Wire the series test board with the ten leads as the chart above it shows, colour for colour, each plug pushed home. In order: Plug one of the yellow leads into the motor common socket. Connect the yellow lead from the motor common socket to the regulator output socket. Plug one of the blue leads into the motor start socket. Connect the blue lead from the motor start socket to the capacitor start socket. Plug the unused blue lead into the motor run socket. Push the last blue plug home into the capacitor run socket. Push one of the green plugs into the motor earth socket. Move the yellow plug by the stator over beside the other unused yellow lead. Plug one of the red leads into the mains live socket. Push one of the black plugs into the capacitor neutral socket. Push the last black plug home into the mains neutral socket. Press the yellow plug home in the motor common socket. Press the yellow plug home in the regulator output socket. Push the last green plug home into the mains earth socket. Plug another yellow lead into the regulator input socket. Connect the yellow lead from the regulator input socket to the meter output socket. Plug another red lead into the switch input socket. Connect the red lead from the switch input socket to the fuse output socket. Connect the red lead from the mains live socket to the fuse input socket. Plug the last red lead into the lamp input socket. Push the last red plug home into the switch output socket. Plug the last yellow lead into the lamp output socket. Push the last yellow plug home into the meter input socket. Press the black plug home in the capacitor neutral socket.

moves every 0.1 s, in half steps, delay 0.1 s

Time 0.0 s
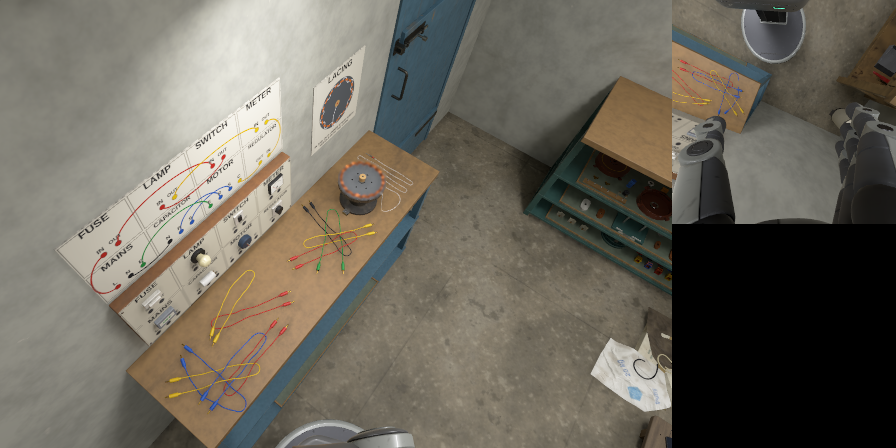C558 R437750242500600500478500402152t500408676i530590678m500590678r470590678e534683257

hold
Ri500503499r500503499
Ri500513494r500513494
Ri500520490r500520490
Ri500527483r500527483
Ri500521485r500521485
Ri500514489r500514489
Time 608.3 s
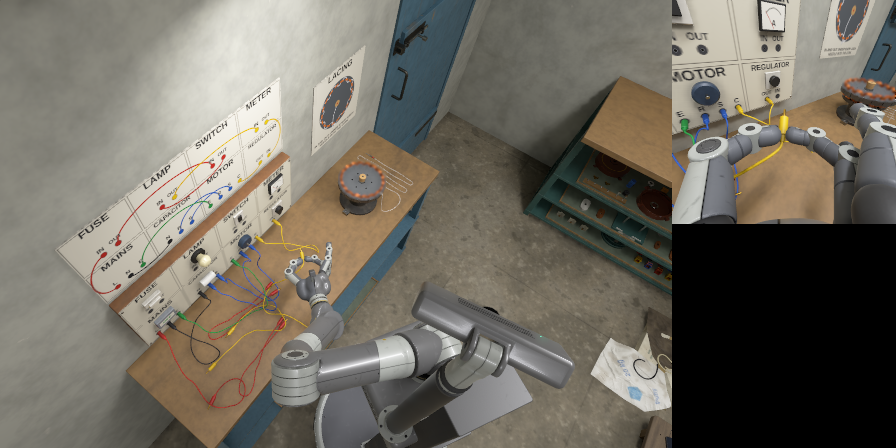C558 R498840424469519593595500532005t500484659i530595676m500512661r470594677e500749303

R487434505523500508500
R488434507523500508500
R485434506523500508500
R485432506523500508500
R487432505523500508500
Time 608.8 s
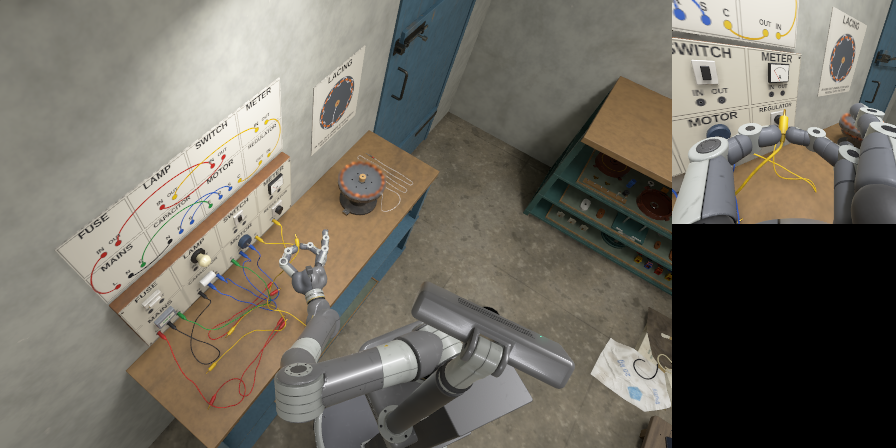C558 R494821426467498595595500533005t500484659i530595676m500512661r470594677e503749296

R487434505522500506500
R487438505520500507500
R490446506518502508500
R493460505515500505500
R494476502510500503500t500516490m500476484
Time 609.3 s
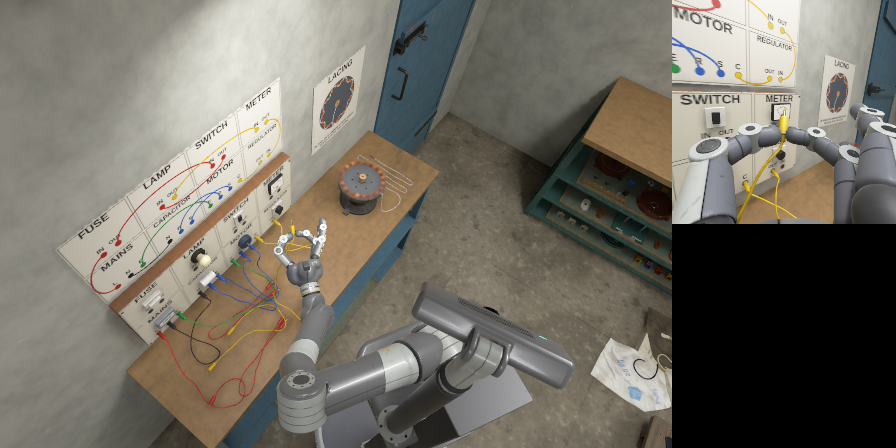C558 R490804427469479593595500532005t500484659i530595676m500512661r470594677e504750292

R498488501t500514491i500499501m500478486r500499500
R498496501503500501500t500511493i500496502m500483490r500497501
Rt500509494i500497501m500486492
Ri500499500r500500499
Ri500502499r500501499
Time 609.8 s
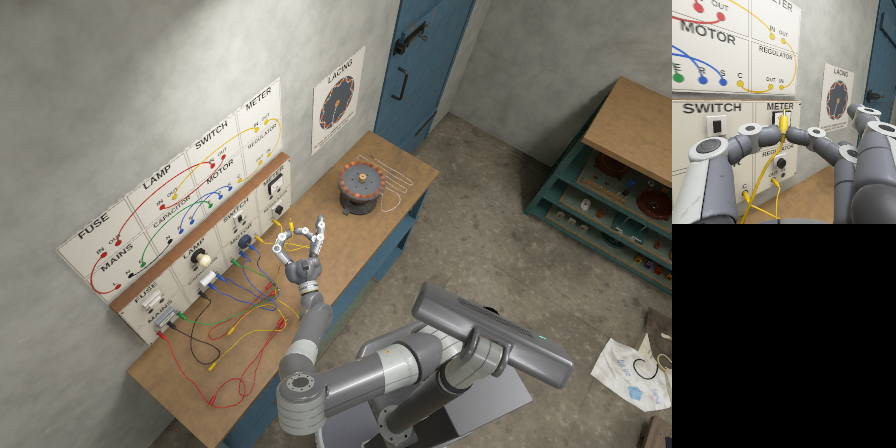C558 R490801427469476592595500532005t500484659i530591677m500512661r470592677e504752291

hold
hold
hold
hold
Ri500501500r500502500
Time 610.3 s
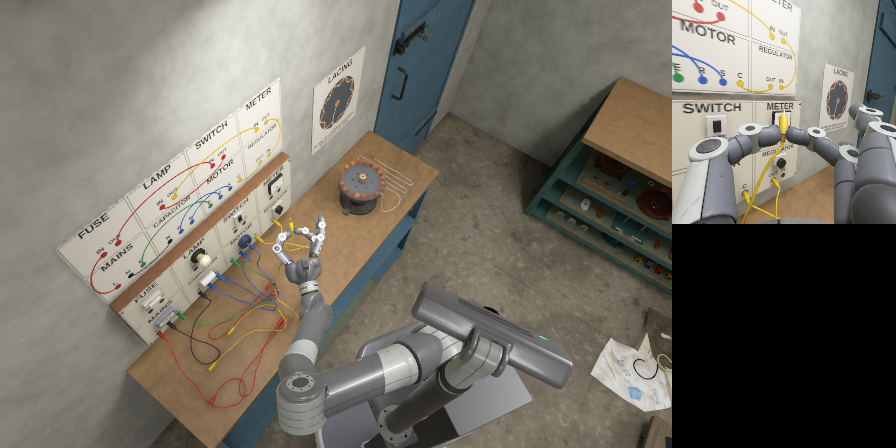C558 R490802427469476592595500532005t500484659i530593677m500512661r470593677e504752291

hold
hold
hold
R502498499
R502494499
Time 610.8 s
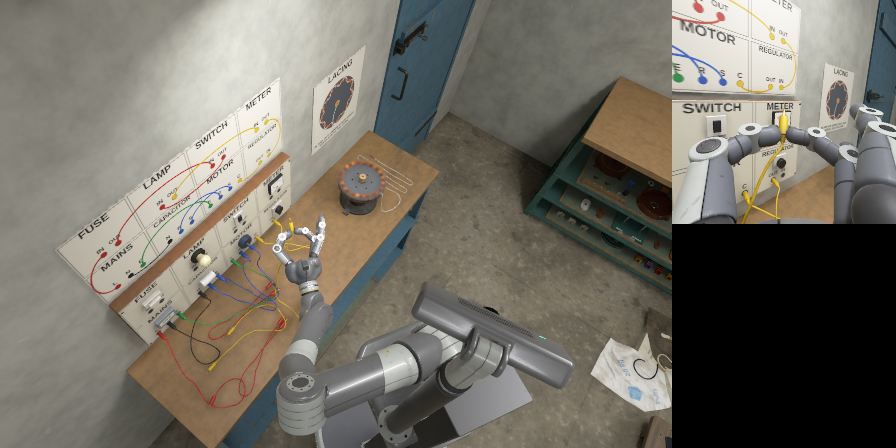C558 R490802427469476592595500532005t500484659i530595677m500512661r470595676e504752291

R500490500503500501500
R501490502
R501490502503500501500
R500488500
R500488500503500501500
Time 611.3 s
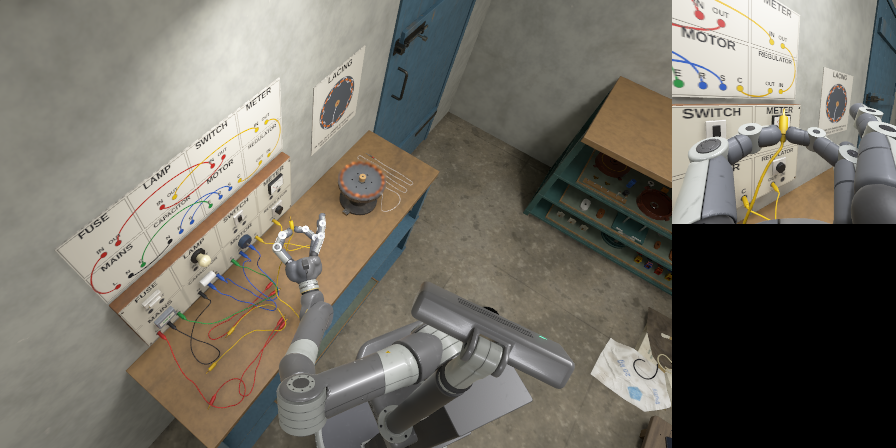C558 R490799427469474591595500532005t500484659i530595677m500512661r470595676e504752290

R500490500503500501500
R500490500503500501500
R502488499503500501500
R502488499503500501500
R500488500504500500500
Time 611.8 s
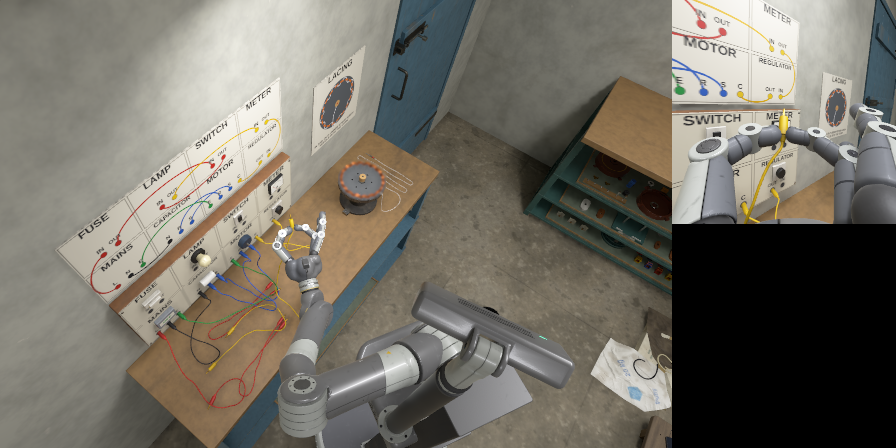C558 R490796427469471591595500532005t500484659i530595677m500512661r470595676e505751290

R500488500
R500490500503500501500
R500490500503500501500
R500488500503500501500
R500488500503500501500
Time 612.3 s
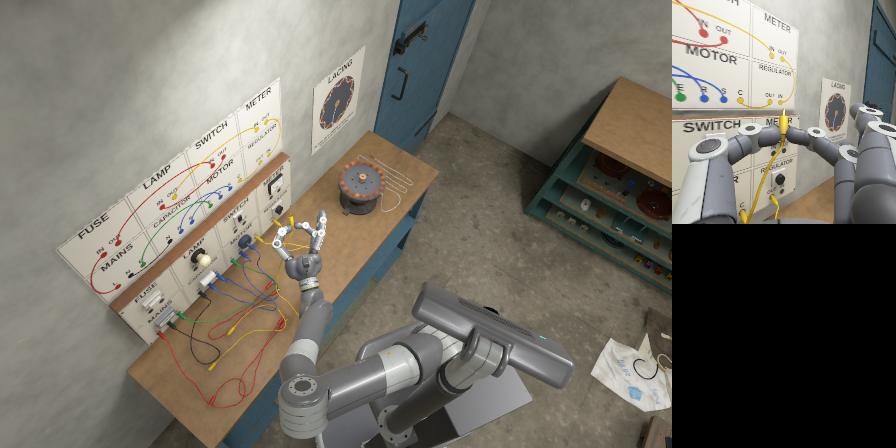C558 R490793427469469590595500532005t500484659i530595677m500512661r470595676e505751289

R500488500503500501500
R501490502503500501500
R501490502503500501500
R500488500503500501500
R502488499503500501500
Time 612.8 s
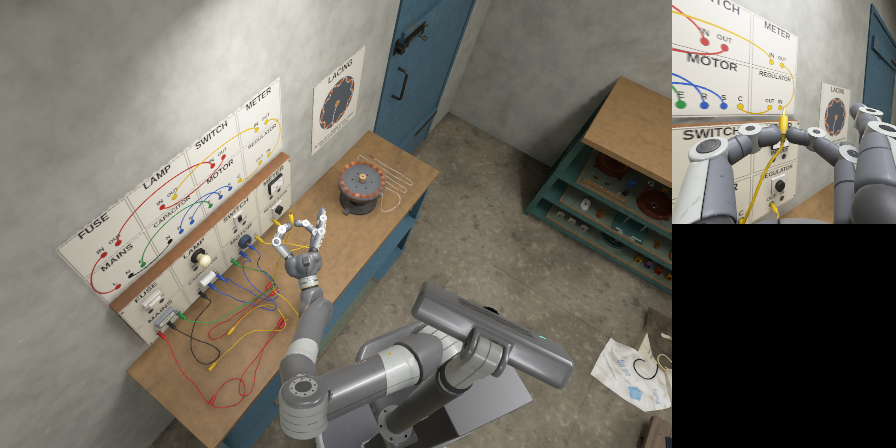C558 R490790427470466589595500532005t500484659i530595677m500512661r470595676e505751289

R502490499503500501500
R500490500503500501500
R501488502503500501500
R501488502503500501500
R502488499503500501500
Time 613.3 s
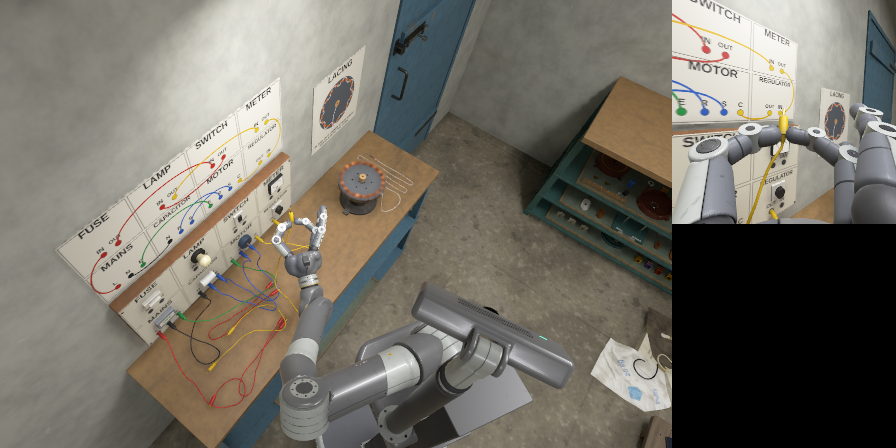C558 R490786427470464588595500532005t500484659i530595677m500512661r470595676e506751288

R500488500503500501500
R500490500503500501500
R500490500503500501500
R502488499e502492506
R502488499502500499500
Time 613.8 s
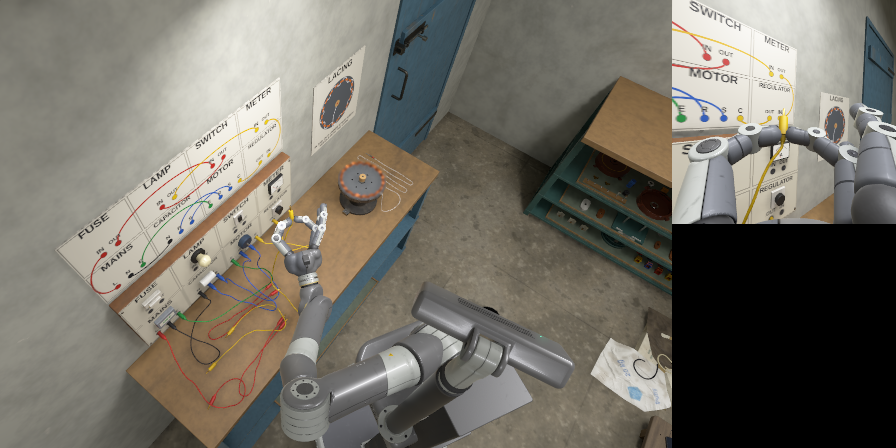C558 R490784427470462587595500532005t500484659i530595677m500512661r470595676e506751288

R503488501502500499500
R501488502503500501500
R500490500
R502490499
R502488499m500485491
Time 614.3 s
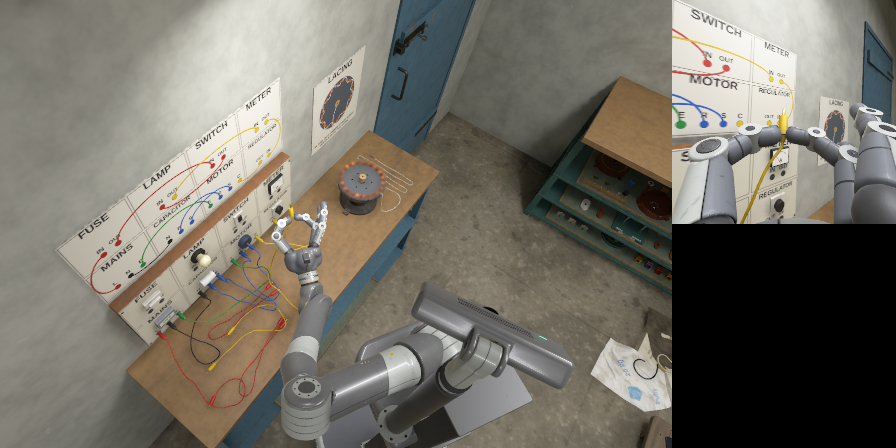C558 R490780427471460587595500532005t500484659i530595677m500512661r470595676e506749288

R502488499503500501500t500511494m500482489
R500490500t500513492m500479486
R500490500t500510494i500498501m500484490r500498501
R502488499t500508495m500486492
R502488499i500499500r500499500
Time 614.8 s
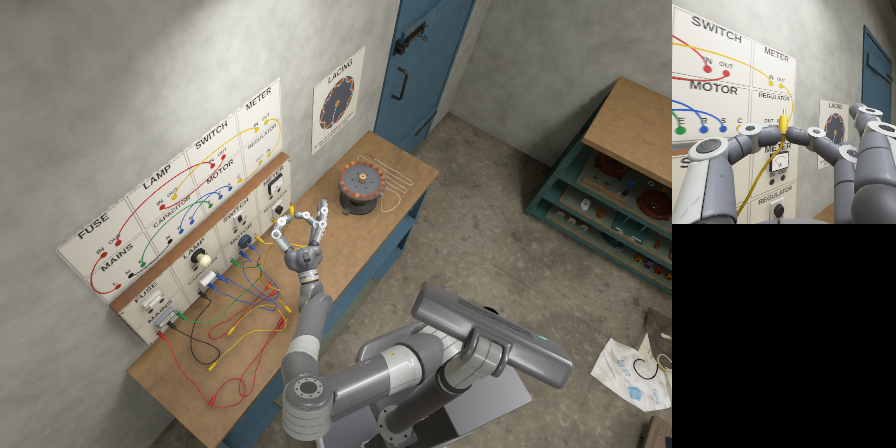C558 R490777427471459586595500532005t500484659i530594677m500512661r470594677e507747288

R502488499i500501499
R500488500
R500488500
R502488499
R503488501
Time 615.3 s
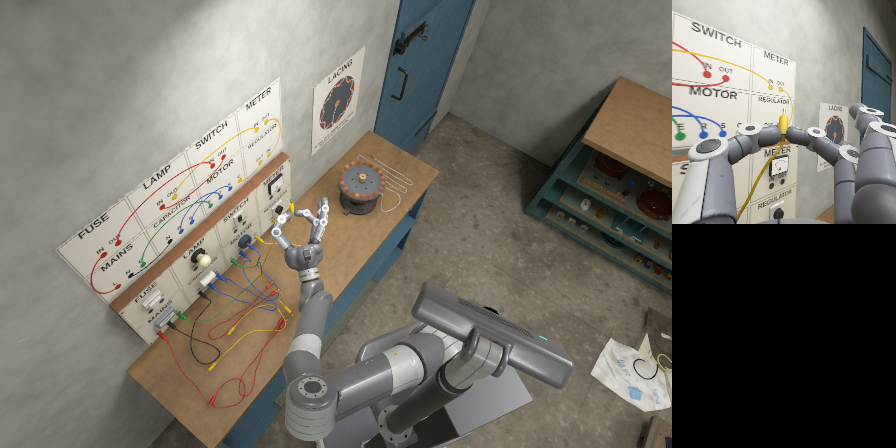C558 R490774427471459586595500532005t500484659i530594676m500512661r470593677e509744288

R503490501
R502490499502500499500
R502488499
R500488500
R500488500
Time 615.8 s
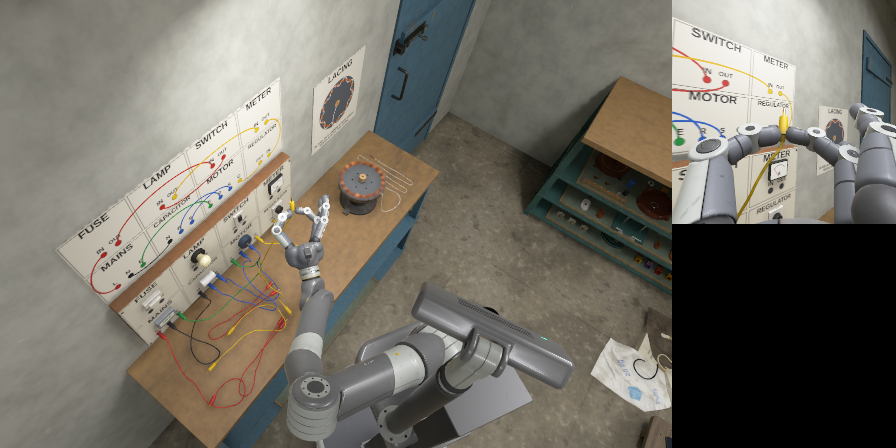C558 R491771427471459586595500532005t500484659i530594676m500512661r470593677e510742287

R502488499
R502488499
R502488499
R502490499501500502500
R502490499
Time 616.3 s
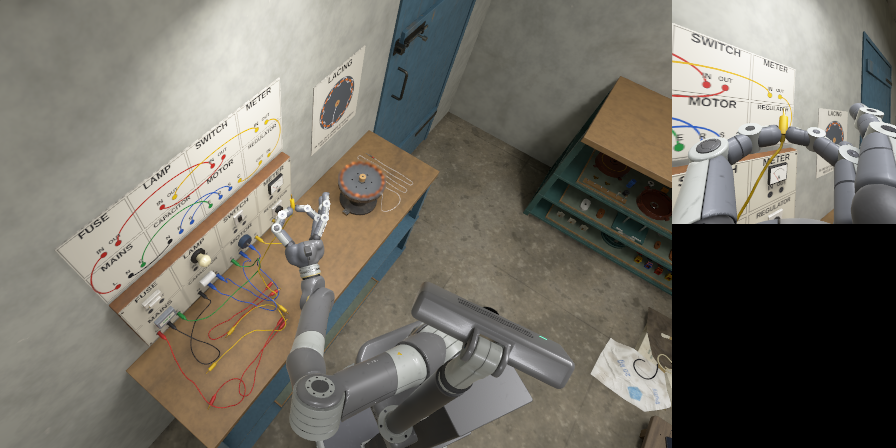C558 R491768427471458586595500532005t500484659i530594676m500512661r470593677e511739287

R500488500
R502488499
R502488499
R500488500
R500488500
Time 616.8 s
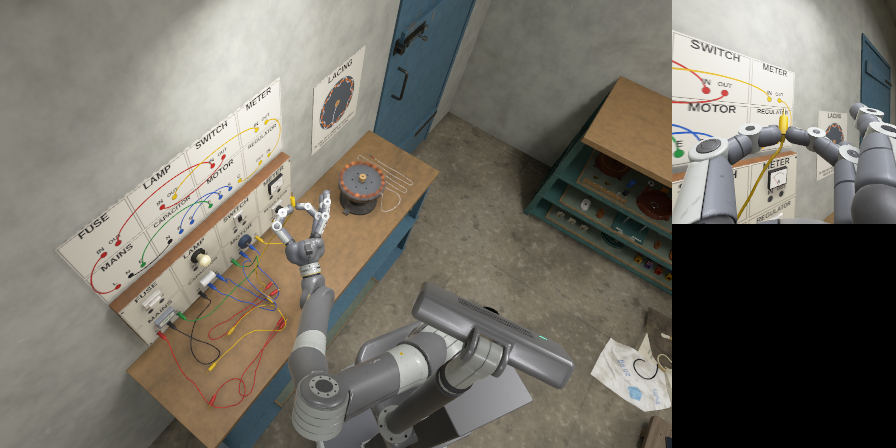C558 R491765426471458586595500532005t500484659i530594676m500512661r470593677e513736287

R502488499t500509494m500485491r500501500
R502488499t500511493m500483489e506490504
R502488499t500513492m500480487e506490504
R503488501502500499500t500514491m500478485e503490503
R502490499t500515490m500476483
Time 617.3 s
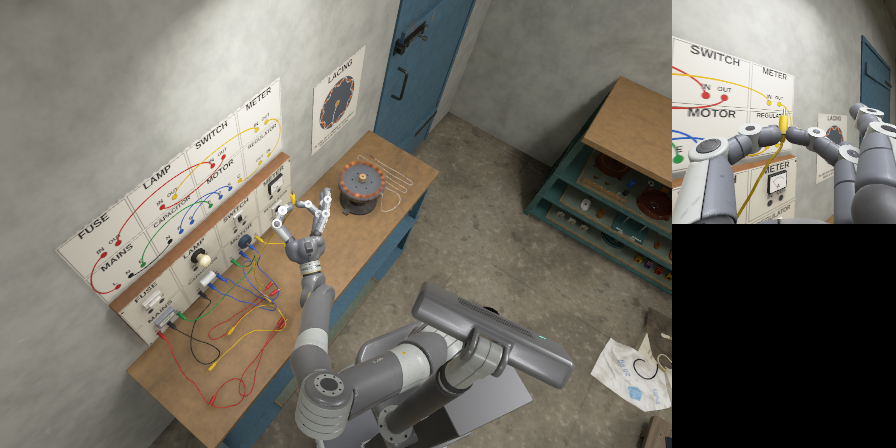C558 R491762426471458586595500532005t500484659i530594676m500512661r470594677e515733287

R500490500t500517489m500474482
R500488500
R503488501
R504488500
R502488499
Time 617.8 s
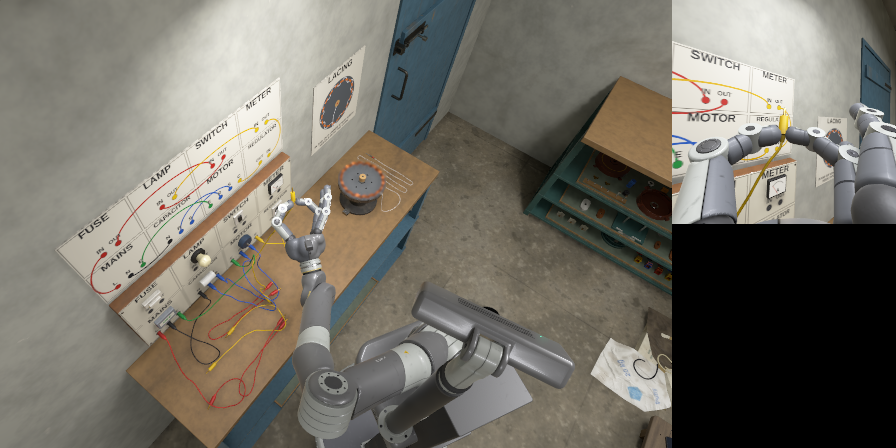C558 R491759426471457586595500532005t500484659i530594676m500512661r470594677e516730287

R502488499
R502488499
R502488499
R502488499501500502500
R500488500
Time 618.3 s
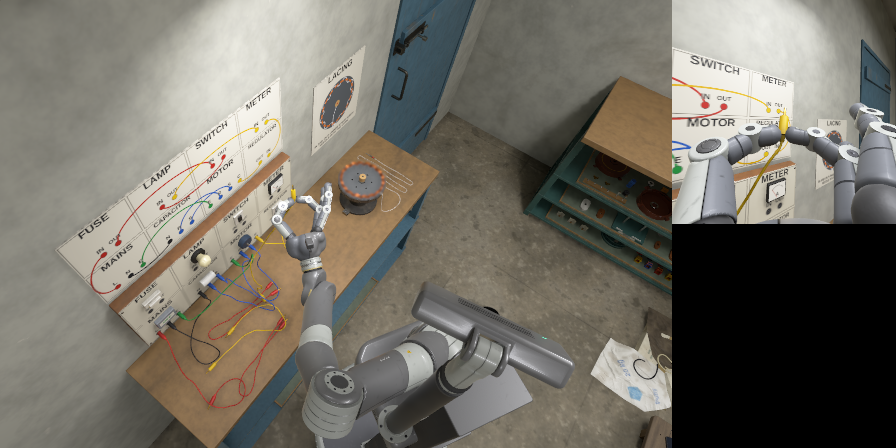C558 R492755426471457586595500532005t500484659i530594676m500512661r470594677e519727287

R500488500
R503488501
R503488501
R502488499502500499500
R502488499
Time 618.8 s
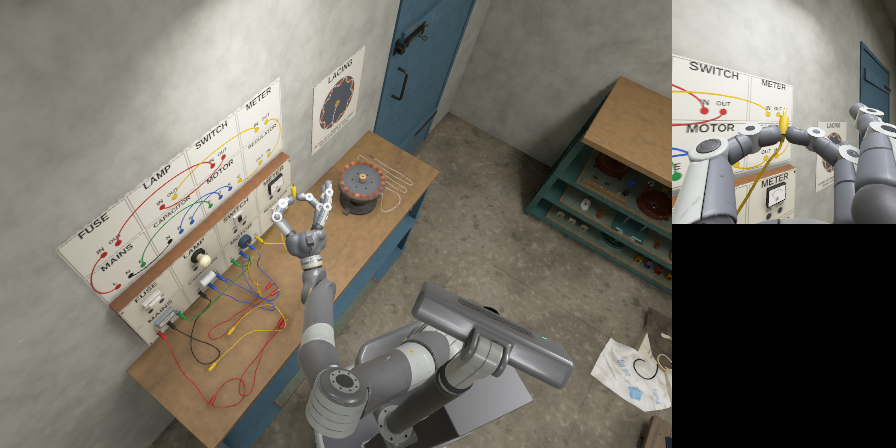C558 R492752426471457586595500532005t500484659i530594676m500512661r470594677e520725287

R502488499
R502488499
R502488499
R500492500
hold
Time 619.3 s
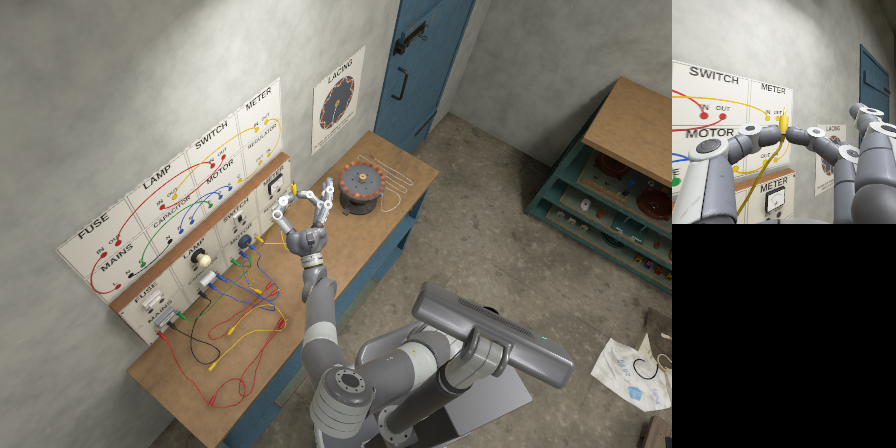C558 R492749426471457585595500532005t500484659i530594676m500512661r470594677e523722287

hold
hold
hold
hold
hold
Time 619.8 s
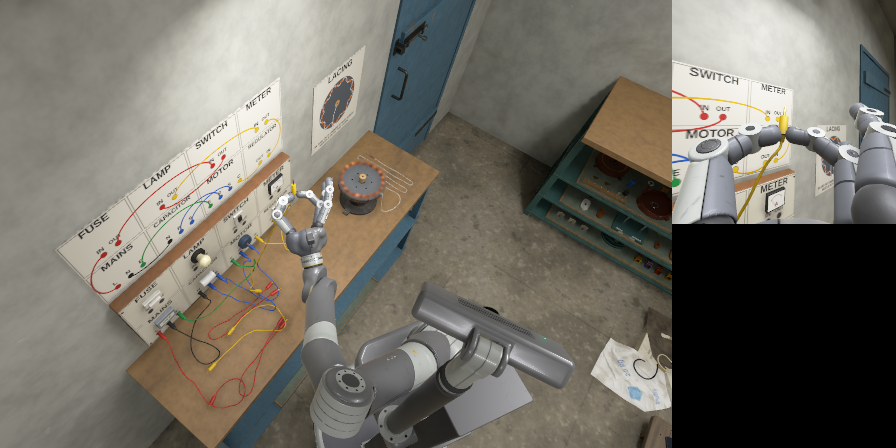C558 R492749426471456585595500532005t500484659i530594676m500512661r470594677e523722287

hold
hold
hold
hold
hold
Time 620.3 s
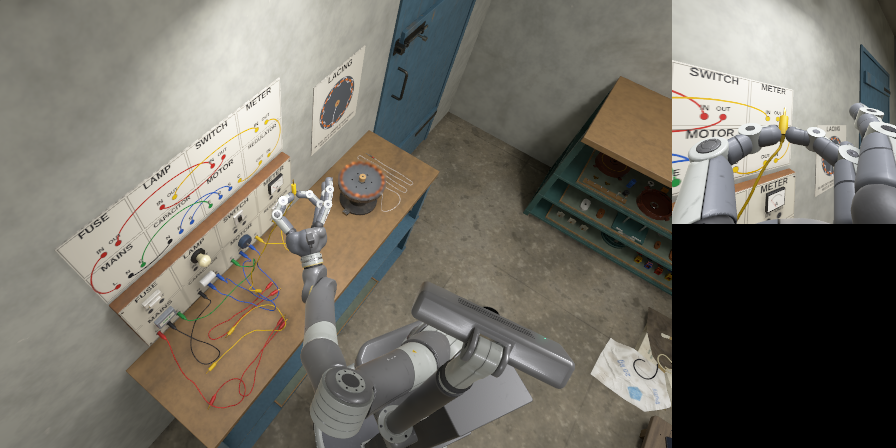C558 R492749426471456585595500532005t500484659i530594676m500512661r470594677e523722287

R503498501
R506496504500502500500
R507496506500506500500
R507496506498506501500
R509496505498506501500t500514490i500499501m500479486r500499500
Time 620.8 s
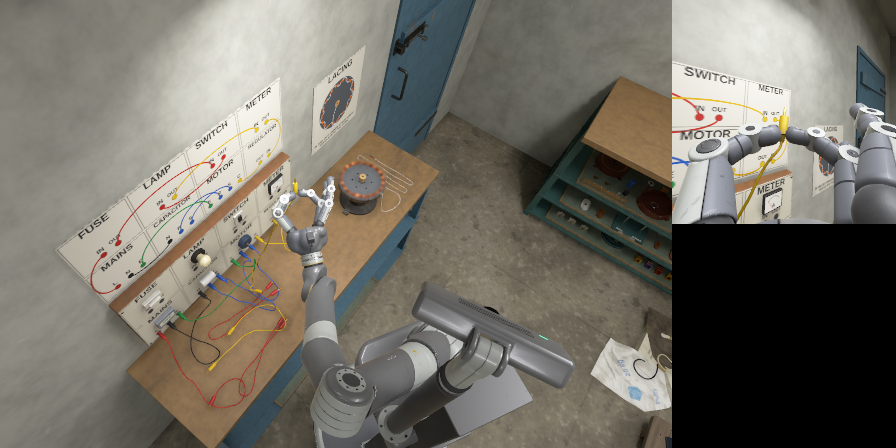C558 R493749427473457586596500529005t500484659i530594676m500512661r470594677e523722287

R511496506500506500500t500511493i500496502m500485491r500496501
R509496507500506500500t500509494i500497501m500487493r500498501
R507496506500506500500i500499500
R509494505500506500500i500502499r500502499
R509494505498506501500
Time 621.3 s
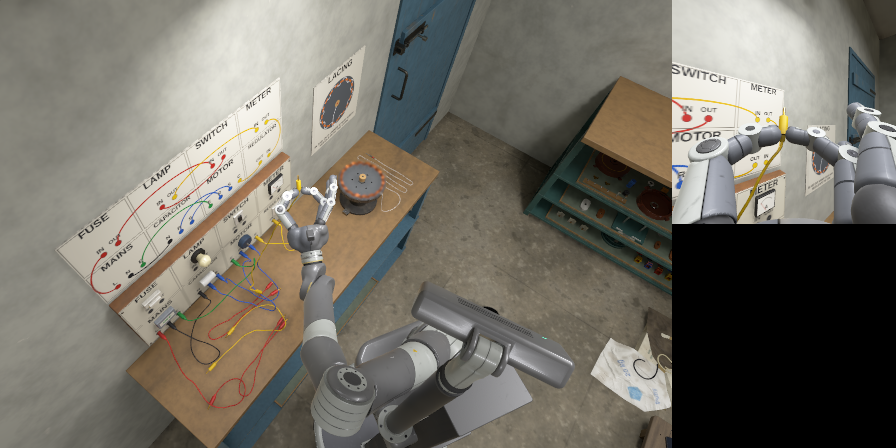C558 R495748428478457588597500524005t500484659i530592677m500512661r470592678e523721287

R507496506498506501500
R509496507500506500500
R509494507500506500500
R509494505500506500500
R509496505500506500500
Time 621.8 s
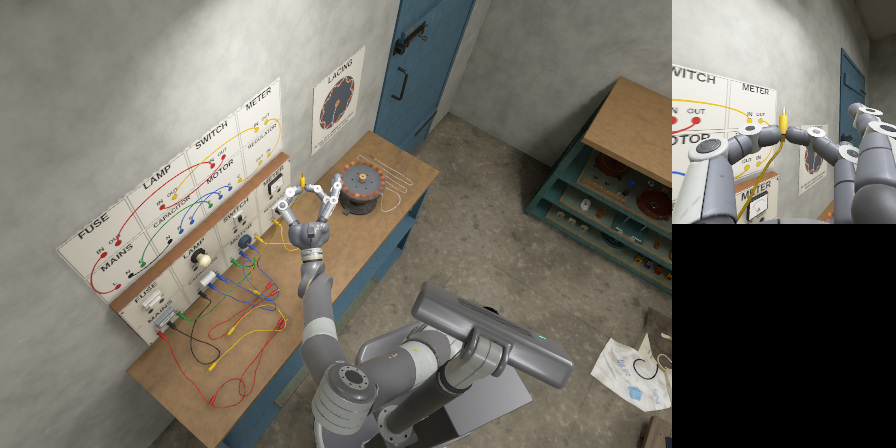C558 R498746430483457589598500519005t500484659i530593677m500512662r470594677e524720288

R507496506498504501500
R507496508498504501500
R509494507500506500500
R509494505500506500500
R507496506499506498500
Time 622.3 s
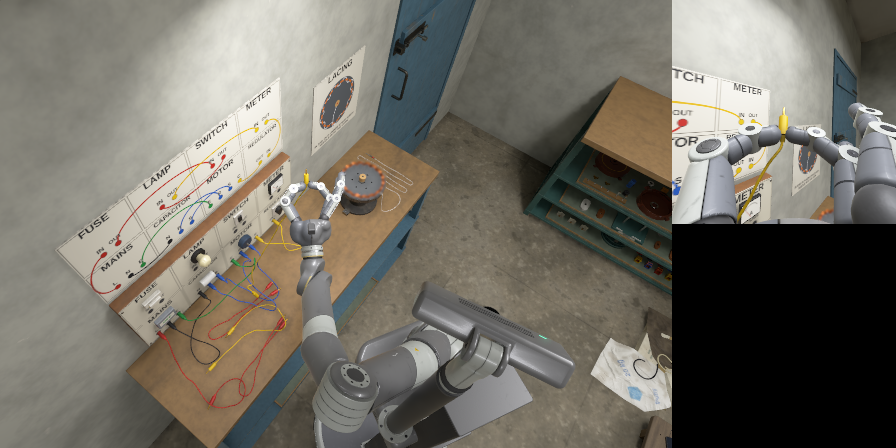C558 R500745432488458590599500513005t500484659i530593677m500512662r470594676e524719289

R509496505500506500500
R509494507500506500500
R507494506498506501500e506490509
R509496505498506501500
R509496507500504500500
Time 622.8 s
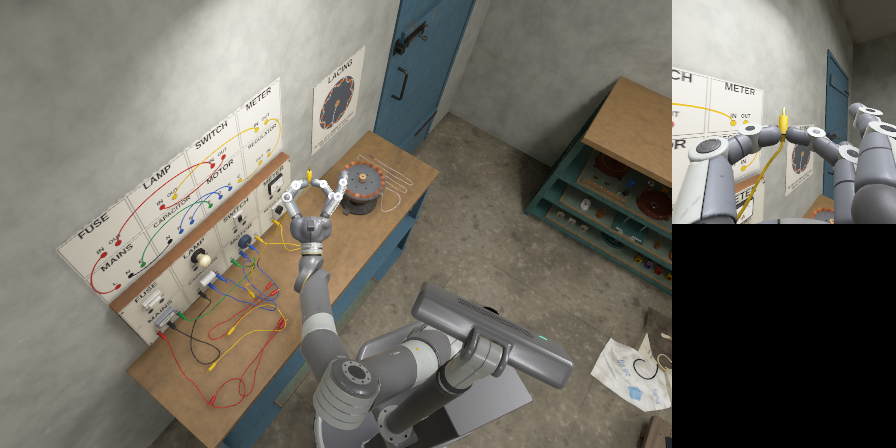C558 R502744433493459591600500508005t500484659i530593677m500512662r470594676e524718290

R509496507500504500500
R509496507500506500500
R509494507500506500500
R507494506500506500500
R507494506498504501500t500511493i500502499m500483490r500501500
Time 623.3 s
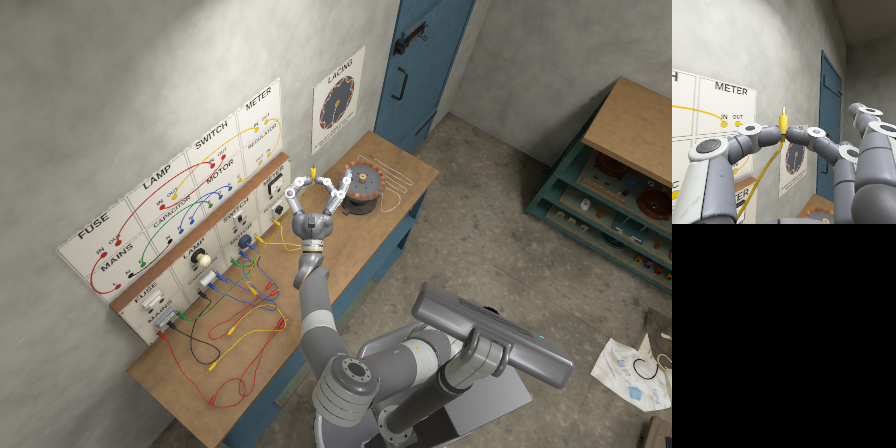C558 R504743435497459591600500503005t500484659i530593677m500512662r470594676e524718291

R509494505498504501500t500513492m500481488
R511494506500504500500t500514491m500478486
R509496507t500516490m500476484
R507496506500504500500t500517488m500474482
R507494506
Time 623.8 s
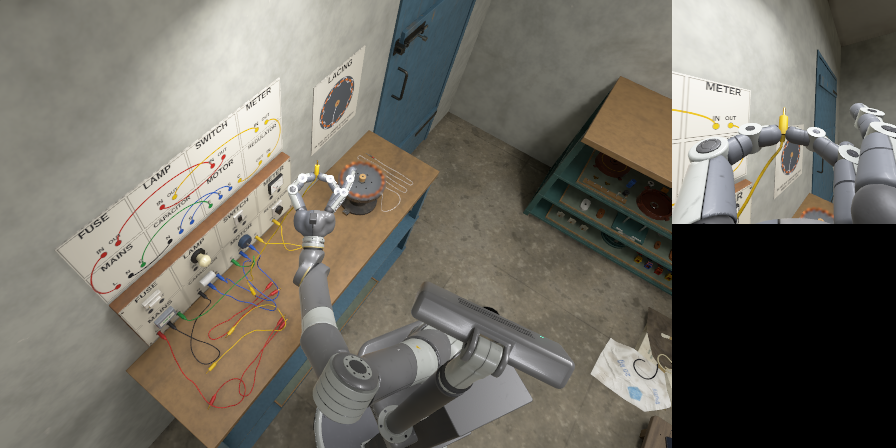C558 R507741437501459591600500499005t500484659i530595676m500512661r470595676e524717292

R509494505500504500500
R509496507
R507496508500504500500
R509494507
R509494507500502500500
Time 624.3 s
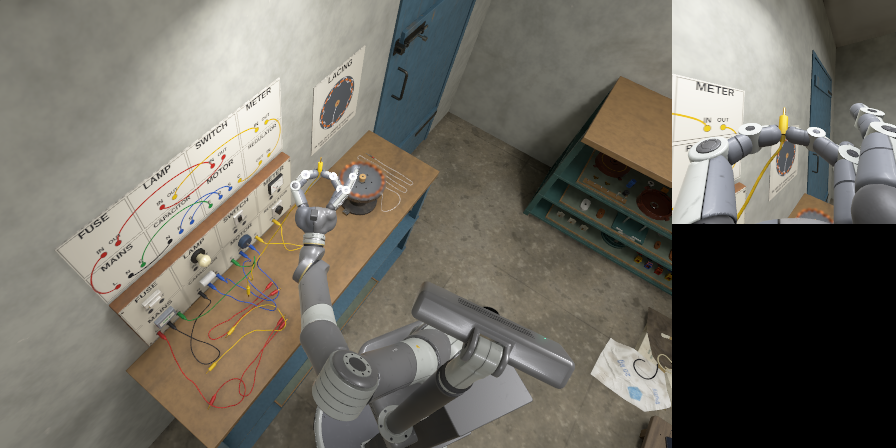C558 R508740439504459591600500496005t500484659i530595676m500512661r470595676e524717293

R509494507498502501500
R509494505498502501500
R509496505500502500500
R509496507500502500500
R507494508500502500500
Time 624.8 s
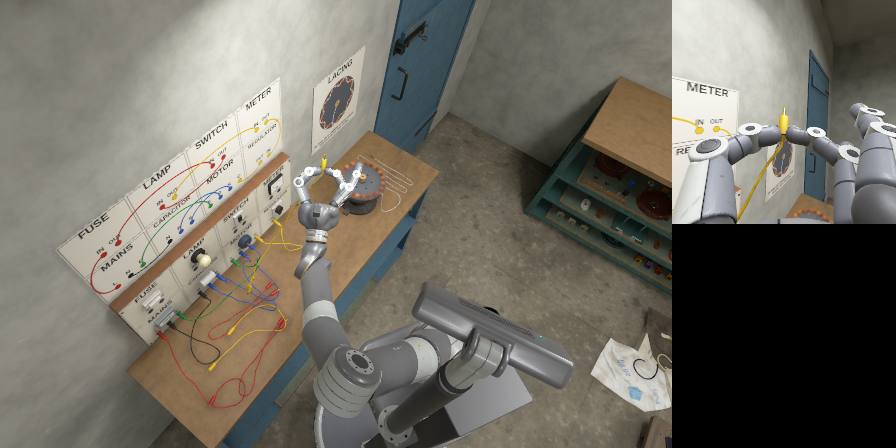C558 R511739441506460591600500494005t500484659i530595676m500512661r470595676e524715294

R507494506500502500500
R507496506500502500500
R507496506500502500500
R507494506500502500500i500499500m500475482e506492509
R509494507500502500500t500514491i500498501m500479487r500498501
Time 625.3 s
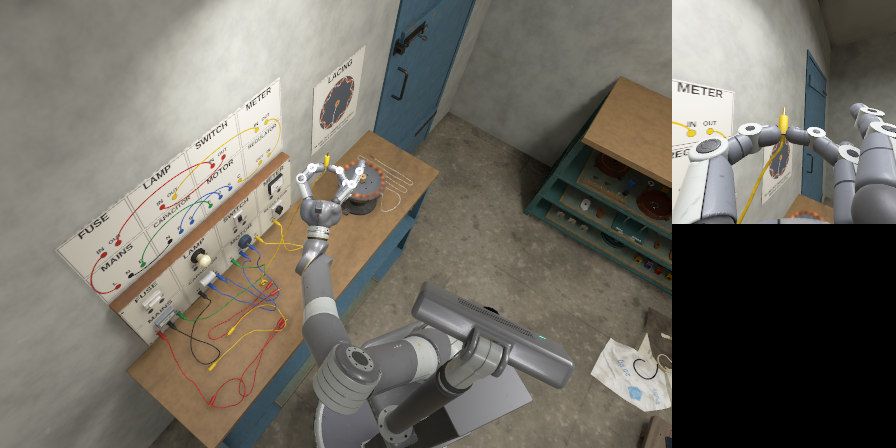C558 R513737442508460591600500492005t500484659i530595676m500512661r470595676e524715296

R509494507500502500500t500510493i500496502m500485490r500496502
R509494507500502500500t500509494i500498501m500487492r500497501
R509496505500502500500i500500501r500500499
R509496507500502500500i500502499r500502499
R509494507498502501500
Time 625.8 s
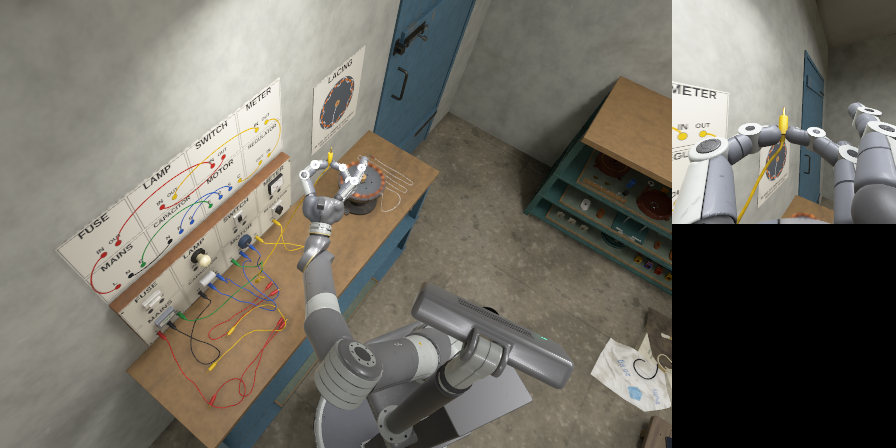C558 R515736444509460591599500490005t500484659i530593677m500512661r470592677e525713298

R507494506498502501500
R509494505500502500500
R509496507500504500500
R507496508
R507494506500502500500
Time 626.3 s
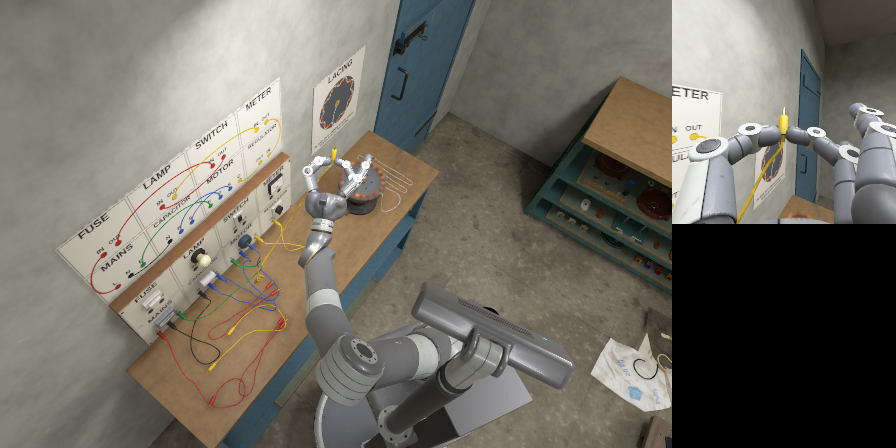C558 R517735446512461591599500487005t500484659i530594676m500512661r470594677e525712299

R509494505
R509496505500502500500
R509496507
R509494507500502500500
R509494507
